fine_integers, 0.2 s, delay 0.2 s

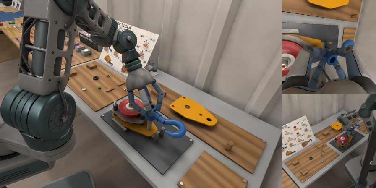R 507 -73 122, 18 -54 -82, -48 -78 41, 31, tips 0 -24 156, 25 0 157, 0 26 158, -26 0 157. Base. Camera 252 -461 540, 38 70 -60, 90 -44 5
50741,-7298,12233,25221,-5803,4241,3116,0,-2437,15636,2534,0,15733,0,2579,15811,-2591,0,15703,0,0,0

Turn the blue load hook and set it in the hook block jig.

50707,-7155,9113,25014,-5748,4409,1661,0,146,14273,-1169,100,13235,100,-1420,13114,1212,100,13399,3,0,-3
